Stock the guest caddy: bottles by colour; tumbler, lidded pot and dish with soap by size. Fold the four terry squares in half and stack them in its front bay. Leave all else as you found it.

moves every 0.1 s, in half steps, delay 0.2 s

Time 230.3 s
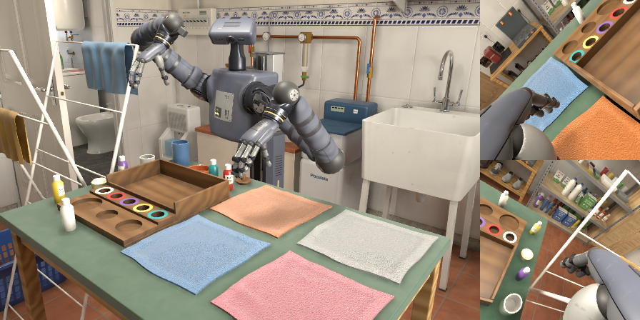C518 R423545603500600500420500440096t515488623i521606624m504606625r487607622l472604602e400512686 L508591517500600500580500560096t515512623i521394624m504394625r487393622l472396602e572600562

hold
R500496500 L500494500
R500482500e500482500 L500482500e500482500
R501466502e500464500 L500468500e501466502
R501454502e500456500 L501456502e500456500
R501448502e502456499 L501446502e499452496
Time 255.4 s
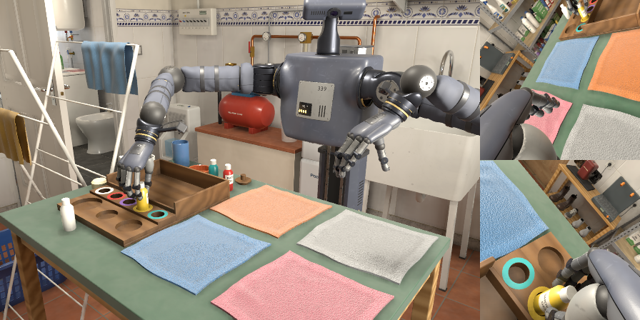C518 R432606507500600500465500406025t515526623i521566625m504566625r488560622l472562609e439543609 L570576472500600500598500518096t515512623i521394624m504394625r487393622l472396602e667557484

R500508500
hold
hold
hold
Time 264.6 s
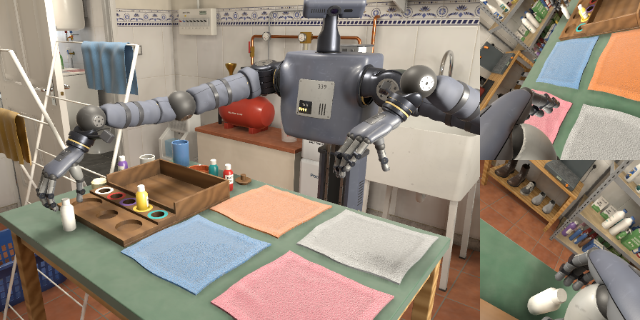C518 R388606490500600500435500424052t515513625i521580625m503581626r488581622l472583610e452558571 L570576472500600500598500518096t515512623i521394624m504394625r487393622l472396602e667557484

R500510500
hold
R500498500
hold
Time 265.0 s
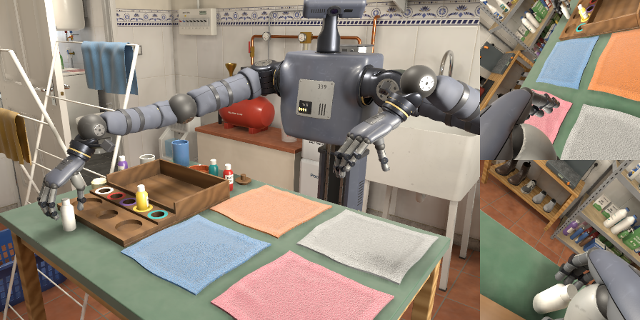C518 R388610490500600500435500424052t515513625i521580625m503581626r488581622l472583610e453560571 L570576472500600500598500518096t515512623i521394624m504394625r487393622l472396602e667557484

Rt500504500i500496500m501495500r500496500l501497500
Rt500512500i500488500m501487500r500488500l501489500
Ri500488500r500488500
Rt500511500i500488500m500489500r500488500l500490499
Rt500504500i500495500r500494500l500497499
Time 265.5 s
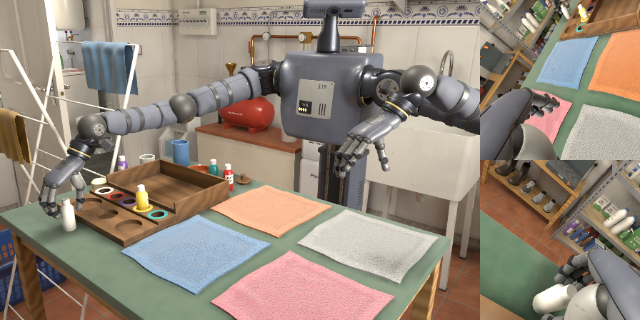C518 R388610490500600500435500424038t515520625i521573625m504573626r487574622l473576610e453560571 L570576472500600500598500518096t515512623i521394624m504394625r487393622l472396602e667557484

Rt500500499i500499500m500499500r500495500l500495500
Rt500507498i500498499m500499499r500496500l500494500
Rt501514496i500494498m500498498
Rt501518496i499492498m500496498
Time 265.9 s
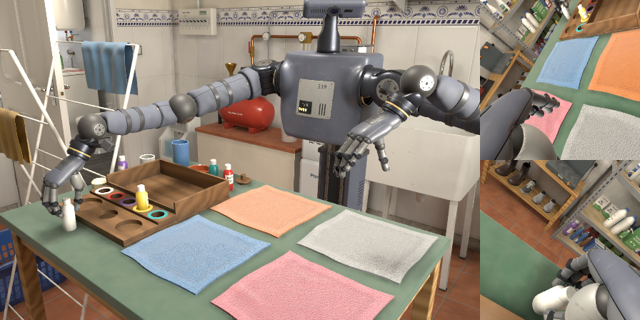C518 R388610490500600500435500424028t515524625i521567626m504567626r488564622l473569609e453560571 L570576472500600500598500518096t515512623i521394624m504394625r487393622l472396602e667557484

Rt501516496m500495498
Ri499490497m500494498l500499500
Ri500489497m500493498r500499500
hold
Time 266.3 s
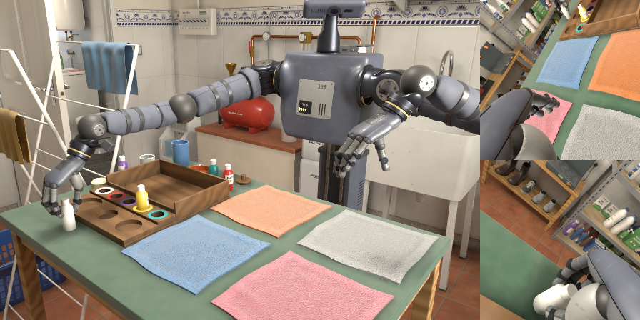C518 R388610490500600500435500424025t515528624i521568625m504567625r488562622l473564609e453560571 L570576472500600500598500518096t515512623i521394624m504394625r487393622l472396602e667557484

R500498500
R500492500
R502484499
R500470500
